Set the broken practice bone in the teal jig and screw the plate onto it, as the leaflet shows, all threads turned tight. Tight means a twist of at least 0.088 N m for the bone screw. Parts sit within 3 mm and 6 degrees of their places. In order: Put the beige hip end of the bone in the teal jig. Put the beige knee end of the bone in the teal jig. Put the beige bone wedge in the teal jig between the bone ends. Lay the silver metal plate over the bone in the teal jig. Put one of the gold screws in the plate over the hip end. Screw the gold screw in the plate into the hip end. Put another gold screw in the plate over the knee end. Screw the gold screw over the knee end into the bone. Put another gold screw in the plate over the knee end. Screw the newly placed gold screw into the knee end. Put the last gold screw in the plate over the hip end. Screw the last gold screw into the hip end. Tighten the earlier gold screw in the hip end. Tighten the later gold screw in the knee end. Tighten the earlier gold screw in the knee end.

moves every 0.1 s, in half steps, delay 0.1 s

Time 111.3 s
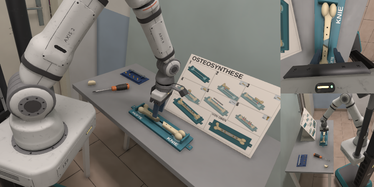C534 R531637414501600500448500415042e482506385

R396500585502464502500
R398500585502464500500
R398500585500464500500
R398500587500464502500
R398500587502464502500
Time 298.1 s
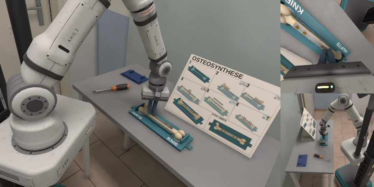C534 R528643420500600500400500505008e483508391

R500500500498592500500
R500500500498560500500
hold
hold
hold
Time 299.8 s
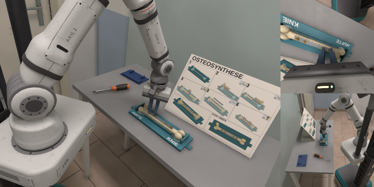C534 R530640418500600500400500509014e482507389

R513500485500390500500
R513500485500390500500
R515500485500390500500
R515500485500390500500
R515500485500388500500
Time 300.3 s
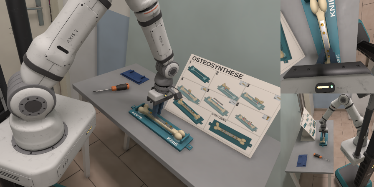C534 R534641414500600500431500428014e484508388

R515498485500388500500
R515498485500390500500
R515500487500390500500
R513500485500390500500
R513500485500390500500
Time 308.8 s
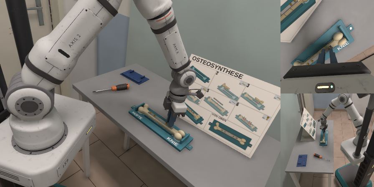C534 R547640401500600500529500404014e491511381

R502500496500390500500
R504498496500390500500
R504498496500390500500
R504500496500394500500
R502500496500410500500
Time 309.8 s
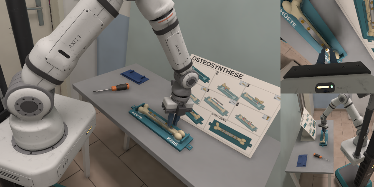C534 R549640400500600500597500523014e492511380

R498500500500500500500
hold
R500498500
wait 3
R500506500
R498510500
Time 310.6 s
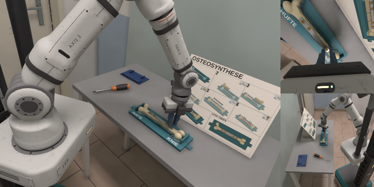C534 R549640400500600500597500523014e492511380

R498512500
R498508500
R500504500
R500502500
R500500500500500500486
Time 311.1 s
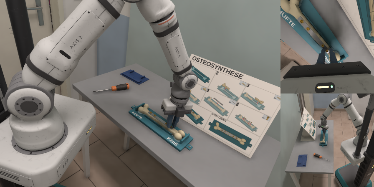C534 R548643400500600500597500523014e493512381

hold
hold
hold
hold
hold
R500500500500548500500
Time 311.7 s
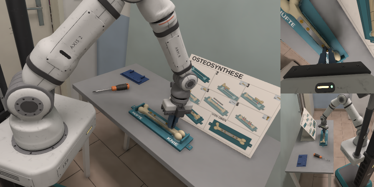C534 R548643400500600500597500523007e493512381

R500500502500596500500
R500500502500618500500
R500500500500620500500
R500500500500620500500
R500500500500620500500
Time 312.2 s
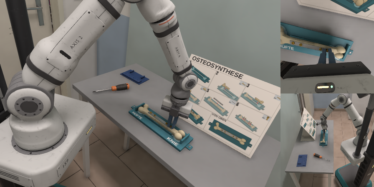C534 R548643400500600500586500449007e493512381

R500500500500622500500
R500498500500622500500
R502498500500620500500
R502498500500620500500
R500500500500620500500
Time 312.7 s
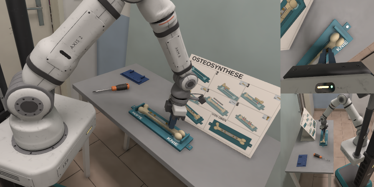C534 R548643400499600500484500401007e493512381

R500500500498620498500
R500500500498622498500
R500498500500616500500
R500500500500490500500
hold
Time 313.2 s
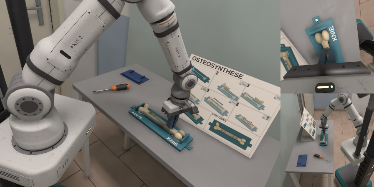C534 R548643400500600500409500458008e493512381

hold
hold
hold
R498500500500538500500
R498500500502576500500
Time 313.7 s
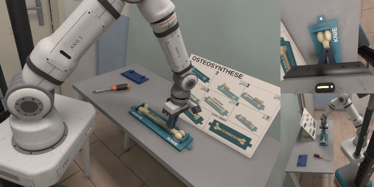C534 R548643400500600499417500444007e493512381

R500500502502592500500
R500500500500592500500
R500500500498592500500
R500500500500590500500
R500500500500590500500
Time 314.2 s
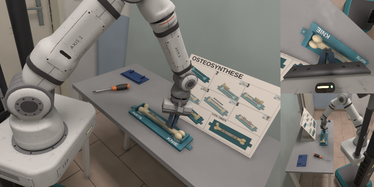C534 R548643400500600500401500515008e493512381

R500500500500586500500
R498500500500556500500
hold
hold
hold
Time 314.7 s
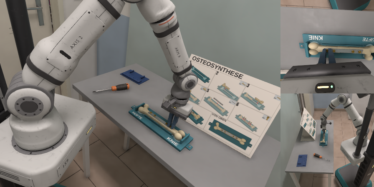C534 R548643400500600500420500560007e493512381

R500500500500500500510
R500500500500500500507
hold
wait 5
R498478500
R496454498
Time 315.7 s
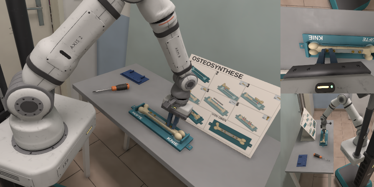C534 R548643400500600500420500560014e493512381

R483424482
R471408469500500502540
R469418469500500502540
R476446478498500500540
R489476489498500500540
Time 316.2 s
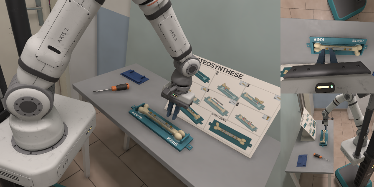C534 R544625395500600501420500560018e480502375

R496492496500500502533
hold
R502500500500500500500
hold
hold
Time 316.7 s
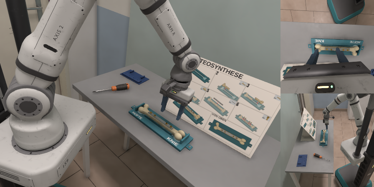C534 R542622393500600500420500560060e477500374

hold
hold
hold
hold
hold
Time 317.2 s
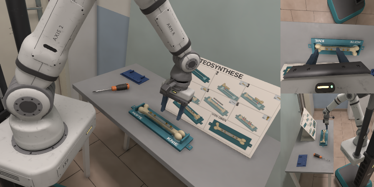C534 R542622393500600500420500560060e477500374

hold
hold
hold
hold
hold
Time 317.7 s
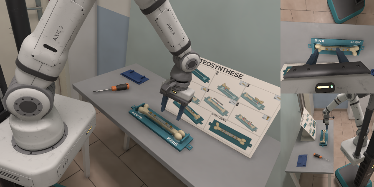C534 R542622393500600500420500560060e477500374

done
